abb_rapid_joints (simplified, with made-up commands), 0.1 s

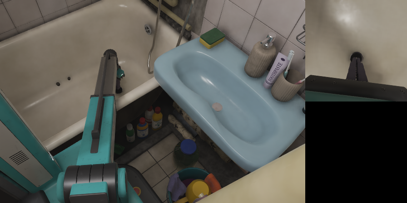R joints -57 68 368 -4 -71 44, 497 669 41, 2 -8 -100, -26 96 -9, 3. Torso joints 322. Camera 40 -263 1379, 35 44 -83, 80 -60 2
MoveAbsJ [-57.4,67.5,367.8,-3.7,-71.0,43.8], v10, fine, tool0;
g_MoveTo 3.1;
Set_torso [321.9];

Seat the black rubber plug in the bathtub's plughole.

MoveAbsJ [-57.5,66.9,372.5,-3.7,-70.3,43.9], v200, fine, tool0;
g_MoveTo 0.0;
